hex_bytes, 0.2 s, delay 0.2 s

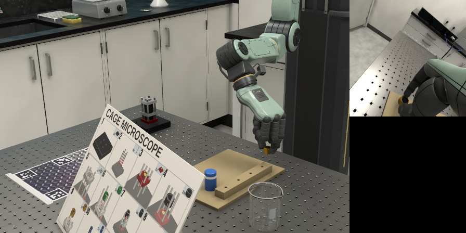R 231 584 1297, 1 100 -2, 56 -2 -83, 8, tips 19 36 149, 21 73 150, 8 52 83, -13 48 74. Camera 660, -1 36 93, 100 3 0

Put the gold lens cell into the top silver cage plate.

7605FA7318127FB9AFFFF800800800800800800800800800800800800
